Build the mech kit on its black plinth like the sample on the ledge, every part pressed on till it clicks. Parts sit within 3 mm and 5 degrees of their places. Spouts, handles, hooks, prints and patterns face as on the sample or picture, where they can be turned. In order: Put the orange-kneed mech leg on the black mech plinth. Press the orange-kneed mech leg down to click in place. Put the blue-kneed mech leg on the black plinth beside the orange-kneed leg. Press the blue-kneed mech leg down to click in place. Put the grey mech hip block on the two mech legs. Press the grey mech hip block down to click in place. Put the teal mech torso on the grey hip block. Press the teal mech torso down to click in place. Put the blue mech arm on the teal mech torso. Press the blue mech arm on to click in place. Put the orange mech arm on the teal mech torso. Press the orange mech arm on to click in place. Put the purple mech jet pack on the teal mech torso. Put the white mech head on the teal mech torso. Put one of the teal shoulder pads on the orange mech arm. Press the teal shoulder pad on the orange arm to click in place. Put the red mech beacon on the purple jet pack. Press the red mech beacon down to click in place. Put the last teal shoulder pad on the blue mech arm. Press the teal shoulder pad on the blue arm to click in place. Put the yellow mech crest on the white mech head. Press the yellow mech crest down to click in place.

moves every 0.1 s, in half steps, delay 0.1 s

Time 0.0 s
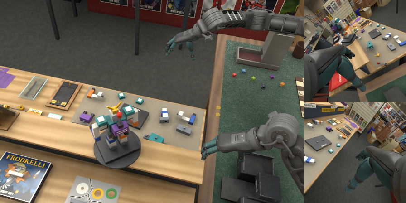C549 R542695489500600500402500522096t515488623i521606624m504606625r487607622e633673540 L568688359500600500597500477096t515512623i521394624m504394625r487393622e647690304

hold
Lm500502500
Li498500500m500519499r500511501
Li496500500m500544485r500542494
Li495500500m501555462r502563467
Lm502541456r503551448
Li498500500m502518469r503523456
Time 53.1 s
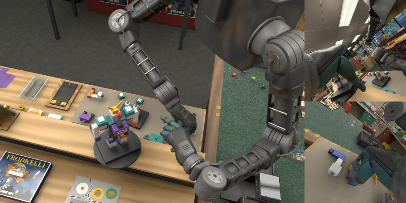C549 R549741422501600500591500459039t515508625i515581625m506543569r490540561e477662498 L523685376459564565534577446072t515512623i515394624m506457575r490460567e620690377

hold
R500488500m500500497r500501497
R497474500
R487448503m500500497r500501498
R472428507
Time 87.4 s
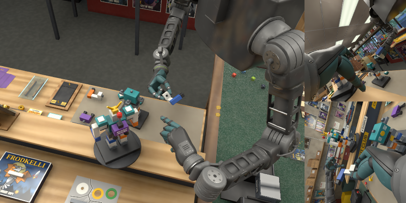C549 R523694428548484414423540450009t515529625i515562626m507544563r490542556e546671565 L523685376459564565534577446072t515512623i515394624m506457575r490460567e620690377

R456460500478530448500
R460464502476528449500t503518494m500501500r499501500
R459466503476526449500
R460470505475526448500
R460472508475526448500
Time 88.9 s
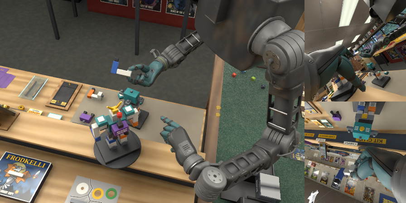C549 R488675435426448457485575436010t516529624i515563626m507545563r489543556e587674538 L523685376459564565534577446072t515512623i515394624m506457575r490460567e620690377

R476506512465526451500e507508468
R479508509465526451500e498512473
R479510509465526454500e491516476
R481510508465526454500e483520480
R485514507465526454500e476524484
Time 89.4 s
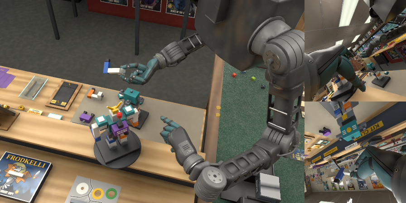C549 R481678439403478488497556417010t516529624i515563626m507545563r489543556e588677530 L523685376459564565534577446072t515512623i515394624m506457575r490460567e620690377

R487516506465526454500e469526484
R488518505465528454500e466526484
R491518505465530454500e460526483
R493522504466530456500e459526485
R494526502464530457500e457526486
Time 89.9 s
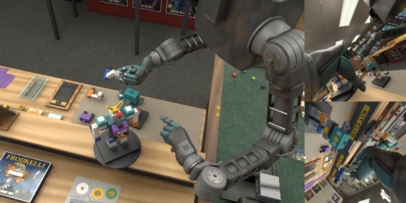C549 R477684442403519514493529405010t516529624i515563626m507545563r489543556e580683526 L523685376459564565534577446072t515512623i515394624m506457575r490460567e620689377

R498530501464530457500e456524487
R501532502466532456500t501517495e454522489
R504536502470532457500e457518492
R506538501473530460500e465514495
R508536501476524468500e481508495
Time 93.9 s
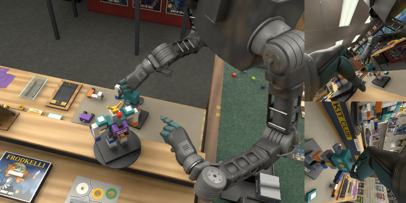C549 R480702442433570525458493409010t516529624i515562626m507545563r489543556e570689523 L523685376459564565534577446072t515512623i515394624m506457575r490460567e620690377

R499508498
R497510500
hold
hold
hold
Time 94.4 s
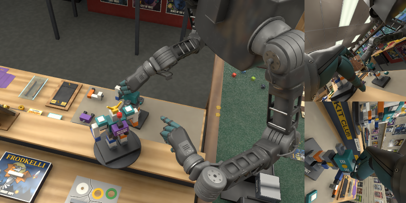C549 R480704441433569525458493409010t515529624i516562625m507545563r489543556e571688524 L523685376459564565534577446072t515512623i515394624m506457575r490460567e620690377

Rt502509498i501491498
Rt501500500i500499500
Rt500498500i500502500
Rt500496500i500504500
Rt500492500i500510500m500500502r500499502
Rm500498506r501498506
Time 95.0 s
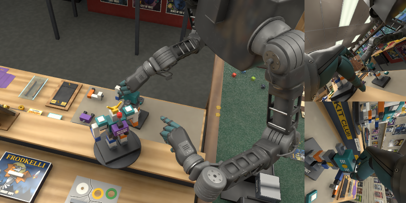C549 R479704441433569525458493409015t515525624i515566626m507545563r489543556e571688524 L523685376459564565534577446072t515512623i515394624m506457575r490460567e620690377

Rt500497500i499505500m500498507r501497507
Rm499499507r500498506
Rm499500505r500500504
Rm500500502r500500503
Rm500500502
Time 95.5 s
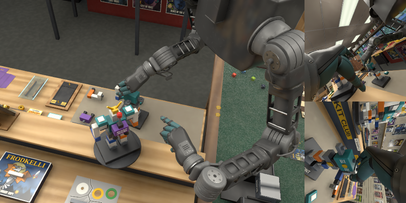C549 R479704441433569525458492409022t515521624i515573626m506543572r490540564e570688524 L523685376459564565534577446072t515512623i515394624m506457575r490460567e620690377

R501500502
R501492502
R499474498
R490452498506498511500
R477436498519492526500
R466426502533488543500e454514507
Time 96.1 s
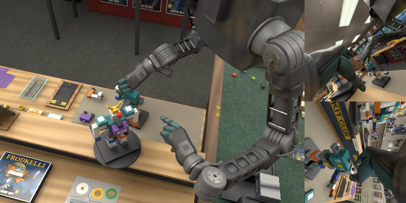C549 R479699441431567526459493409022t515521624i515573626m506543573r490540566e570688523 L523685376459564565534577446072t515512623i515394624m506457575r490460567e620690377

R460420502540488555500e427516524
R459418503542490564500e406514534
R460416502544492565500
R464412501542496567500e446506511
R469410497539500566500e453504505
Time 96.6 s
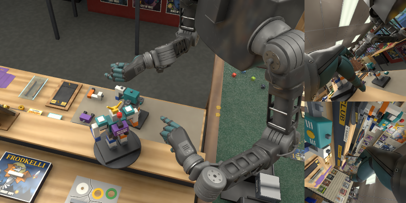C549 R468677442407516533468507406022t515521624i515573626m506543573r490540566e552692528 L523685376459564565534577446072t515512623i515394624m506457575r490460567e620690377

R475410498538504568500e442502509
R476410499536508569500e434498511
R483412498535512570500e429494512
R492416496533514571500e426492511
R500420497529516572500e416488512
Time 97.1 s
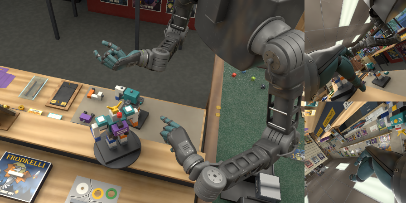C549 R462651442420450532456515412022t515521624i515573626m506543573r490540566e537692530 L523685376459564565534577446072t515512623i515394624m506457575r490460567e620689377

R506424498524520573500e408480511
R512430498521522573500e411476509
R519436498518524576500
R526446497516524575500
R530456499510526575500
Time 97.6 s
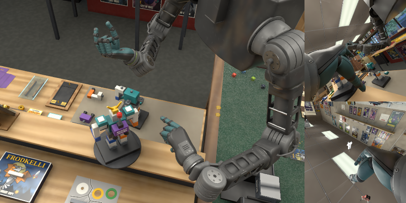C549 R466630441474407525435497424022t515521624i515573626m506543573r490540566e515687532 L523685376459564565534577446072t515512623i515394624m506457575r490460567e620690377

R536466499506526576500
R538476499501526577500
R540488498498528577500
R541500500496526576500
R541512500493524576500
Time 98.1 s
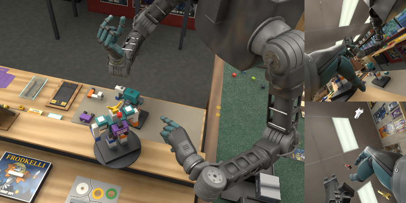C549 R478622441544412519435454439022t515521624i515573626m506543573r490540566e499680529 L523685376459564565534577446072t515512623i515394624m506457575r490460567e620690377

R540522498488522577500
R537534498486522577500
R533546499483518576500
R527558501480514576500
R520566499478512577500
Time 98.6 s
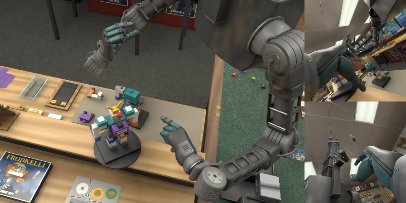C549 R490631440592463511471415457022t515521624i515573626m506543573r490540566e487672524 L523685376459564565534577446072t515512623i515394624m506457575r490460567e620690377

R513576500477510576500
R506584501477506576500
R499592498479502575500
R490596498479498575500
R482598500479494575500
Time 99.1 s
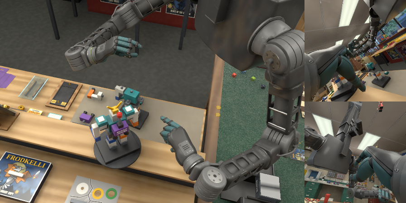C549 R493654440595531505531408476022t515521624i515573626m506543573r490540566e479665519 L523685376459564565534577446072t515512623i515394624m506457575r490460567e620690377

R473600502481492575500e469458497
R466600502484490575500e461440506
R455596506484486575500e459432510
R453588505487482573500e472448507
R454576507492482566500
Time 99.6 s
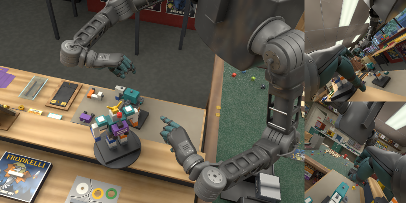C549 R484682440555583501583445494022t515521624i515573626m506543573r490540566e471653518 L523685376459564565534577446072t515512623i515394624m506457575r490460567e620690377

R461558506495484556500
R468540505496488542500
R478522505499492527500
R491508502500496513500
hold
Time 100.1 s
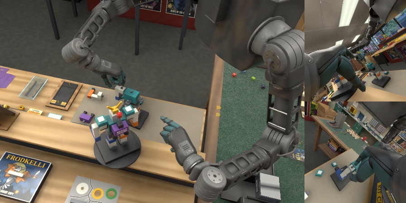C549 R473697442514599502599486508022t515521624i515573626m506543573r490540566e468648519 L523685376459564565534577446072t515512623i515394624m506457575r490460567e620690377

R500500500
hold
R500504500
R500510500
R500512500
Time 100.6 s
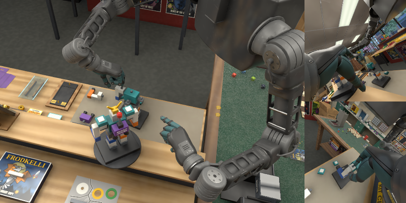C549 R473697442512599502599487509022t515521624i515573626m506543573r490540566e468648519 L523685376459564565534577446072t515512623i515394624m506457575r490460567e620690377

R500512500
R500510500
R501514502
R504520502
R505526503i501498499m500500501
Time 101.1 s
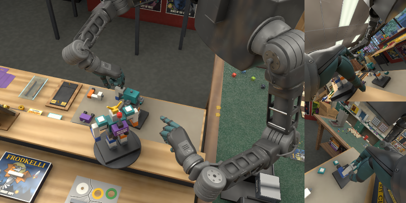C549 R473699442513599501599487509022t515521624i515574626m506543574r490540566e469648519 L523685376459564565534577446072t515512623i515394624m506457575r490460567e620689377

R507528505
R507528505
Ri501497501
hold
Ri501496501
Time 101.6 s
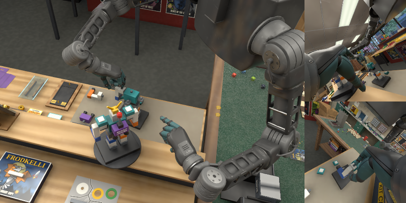C549 R473699442515599501599485509022t515521624i515574624m506543574r490540566e469649519 L523685376459564565534577446072t515512623i515394624m506457575r490460567e620689377

Ri501496501
R504528505
R504530505
R504534505i501496501
R505536506i501495501
hold
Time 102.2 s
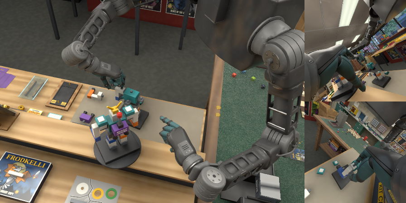C549 R473699442515599501598485509023t515521624i515574625m506543574r490540566e469649519 L523685376459564565534577446072t515512623i515394624m506457575r490460567e620689377

Ri501494501
Ri501493501
hold
Ri502492501
R508538506i502492500
R508540506
R508542506i502492499
R508544506i502491499
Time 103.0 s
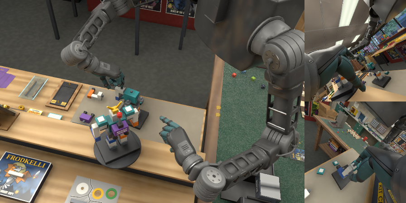C549 R472699442516599501598484509023t515521624i514574626m506543574r490540566e469649519 L523685376459564565534577446072t515512623i515394624m506457575r490460567e620689377

hold
hold
R508532506i502490500
R507522505
R504508502
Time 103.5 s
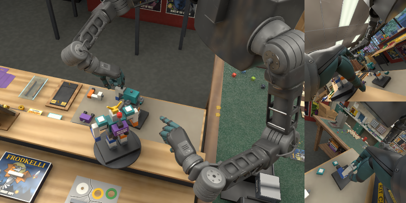C549 R473699442516599501598484509022t515521624i515573626m506543574r490540566e469649519 L523685375459564565534577446072t515512623i515394624m506457575r490460567e620690377

R503494500i502491499
R501480502i502492499
R500470500i500497499
R499478498i499506500
Ri498508500
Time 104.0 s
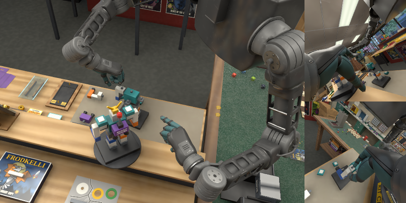C549 R473695442513599502599487509018t515521625i517564625m506543574r490540566e468647519 L523685376459564565534577446072t515512623i515394624m506457575r490460567e620690377

hold
hold
R500502500503512497500t500499500i500502500
R498504501506526495500
R492506509509540492500
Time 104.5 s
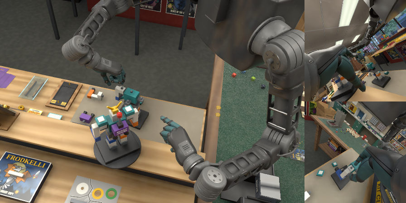C549 R473695442514599502599486503022t515521624i515573625m506543574r490540566e468647520 L523685376459564565534577446072t515512623i515394624m506457575r490460567e620690377

R484506516512546490500
R478500518512552490500
R476494518512554490500
R473494520514554489500
R468494518514554489500
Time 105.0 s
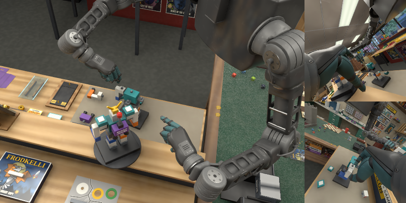C549 R469694446524597505589480459023t515520624i515573625m506543574r490540566e470647529 L523685376459564565534577446072t515512623i515394624m506457575r490460567e620690377

R464500519514556489500
R459508523514556489500
R456518528514554489500
R453526531512554490500
R449536532512554490500
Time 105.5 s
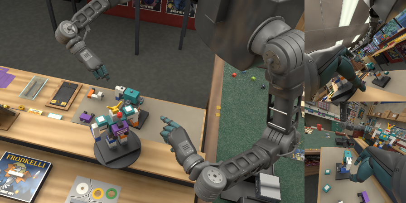C549 R459696452536593503556481419023t515520624i515573625m506543574r490540566e474645540 L523685376459564565534577446072t515512623i515394624m506457575r490460567e620690377

R446546535514552491500
R442556537514550491500
R442562540512550490500
R445572543512548490500
R448578540512546493500
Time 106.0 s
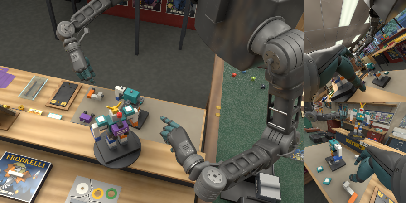C549 R445710461544589495512488401023t515520624i515573625m506543574r490540566e478645547 L523685376459564565534577446072t515512623i515394624m506457575r490460567e620690377

R459578532512544493500
R469572523511540494500
R486560511508530494500
R495544504505522496500
R500524500503512500500
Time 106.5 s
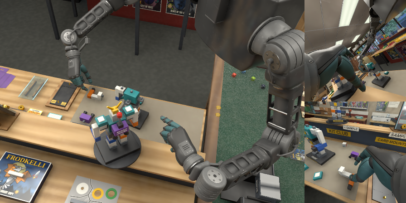C549 R437727467548587487477498403023t515520624i515573625m506543574r490540566e480650547 L523685376459564565534577446072t515512623i515394624m506457575r490460567e620690377

hold
hold
R500500500500500500500
R502502499
R507512496
R513522494502500499500
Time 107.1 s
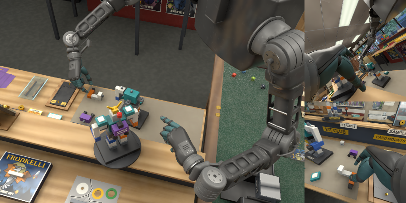C549 R437730467547587486474499404023t515520624i515573625m506543574r490540566e481650548 L523685376459564565534577446072t515512623i515394624m506457575r490460567e620690377

R519534492
R521538491500500497500
R522538492
R519536495
R515528496
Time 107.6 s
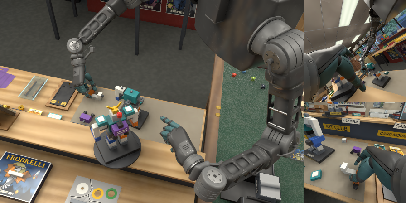C549 R442738465548586487474500404023t515520624i515573625m506543574r490540566e482654546 L523685376459564565534577446072t515512623i515394624m506457575r490460567e620690377

R510518497
R504508499
hold
R500500500
hold
Rt500506500i499496500
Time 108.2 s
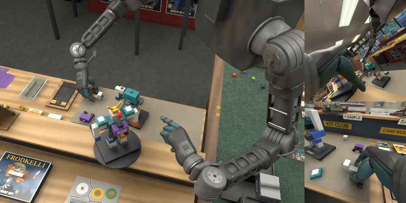C549 R444742465548586487474500404023t515520624i515573625m506543574r490540566e483656545 L523685376459564565534577446072t515512623i515394624m506457575r490460567e620690377

hold
Rt500506500i500496500
Rt500505500i500495500
Rt500504500
Rt500504500i500496500
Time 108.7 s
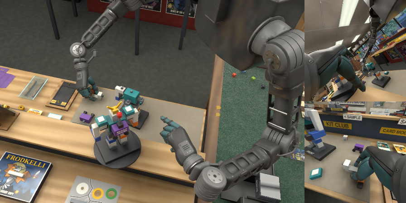C549 R444742465548586487474500404012t515528625i515568625m506543574r490540566e483656545 L523685376459564565534577446072t515512623i515394624m506457575r490460567e620690377

Rt500504500i500495500
Rt500504500
Rt500505500i501495500
Rt500503500i500497500
Rt500506498i501494498m500500499
Rt501512496i502488496m500500497r500500497
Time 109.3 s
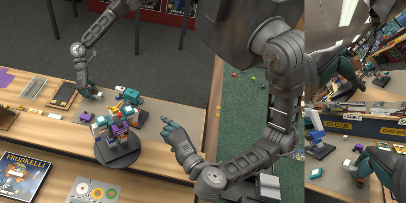C549 R444742465548586487474500404005t515533625i515563626m506543574r490540566e483656545 L523685376459564565534577446072t515512623i515394624m506457575r490460567e620690377

Rt502517494i503483494
Rm500500497r500500497
Rt502517494m500500497r500500497
Rm500500497
Rm500500497r500500497
hold
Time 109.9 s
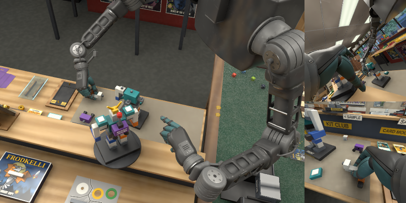C549 R444742465548586487474500404003t515534624i516562625m506543569r490540561e483656545 L523685376459564565534577446072t515512623i515394624m506457575r490460567e620690377

Rm500500497r500501497 Le519488476
Le537474451
Rm500500497r500501498 Le546462436
L500500497e542456434
Rm500501498r500501499 L499500498500498500500e537452435
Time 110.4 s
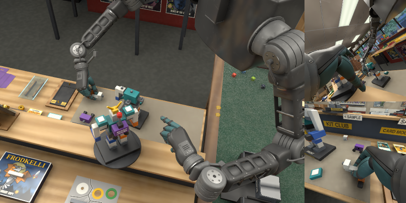C549 R444742465548586487474500404003t515534624i516562625m507543565r490541557e483656545 L523685376459564565534577446072t515512623i515394624m506457575r490460567e626685369

Le532450438
Le527448439
Ri502483494m500501499r500501499 L502502499e521446441
Le515444443
Le511444444
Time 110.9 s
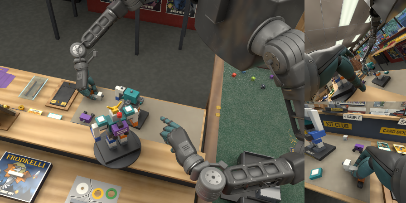C549 R444742465548586487474500404004t515534624i515562625m507545563r490543556e483656545 L523685376459564565535577446072t515512623i515394624m506457575r490460567e634672352

Le505442447
L499500498497500500500e502442449
Le499442454
Le496444457
R500498500 L500498503503498500500t500492502i500507502e499458470
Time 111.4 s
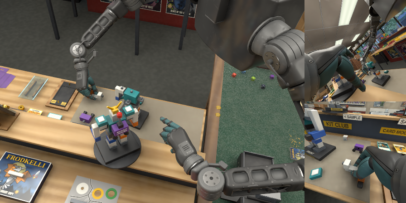C549 R444742465548586487474500404004t515534624i515562625m507545563r490543556e483656545 L523685376459565564535576446072t515512623i515394624m506457575r490460567e635657339

R500488500 L497492513513490503500t500488501i500511501e510496502
R503470500 L493484529522482505500t500489501i500512501e526538541
R507446499498498501500 L492478550532474507500t500489500i500512500e538570577
R514426491494498499500 L493474563538470508500t500489500i500512500e545584608
R524406482487496497500 L494474568540466508500t500488500i500512500e545580626
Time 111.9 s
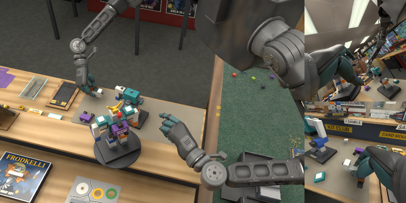C549 R445734464548587486474499403004t515534624i515562625m507545563r490543556e483653548 L521680383447551568538586465049t515497625i516411625m506457575r490460567e639659343

R535396474481494495500 L495474569542464510500t500489500i500511500
R543394470478492495500 L500476572543464508500t500491500i500505500
R547396469475494495500 L506478576543464508500t500498500i500503500
R549396468475494495500 L511480582543464508500t500498500e535518665
R550398466478494495500 L514484587543466508500t500500499i500503500r500500499e529498676
